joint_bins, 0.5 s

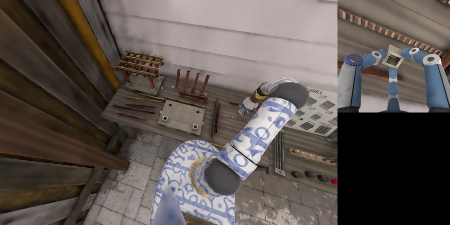R joints 26 59 4 74 -6 46 -102, 579 -232 70, 0 -1 -100, 15 99 -1, 35, tips 0 -24 146, 22 12 147, -25 13 146. Torso joints 577. Base. Camera 3 170 824, 47 14 -87, 29 -96 0

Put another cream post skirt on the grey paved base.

93 89 130 189 127 107 164 36 128 128 128 128 128 128 128 128 128 128 128 128 128
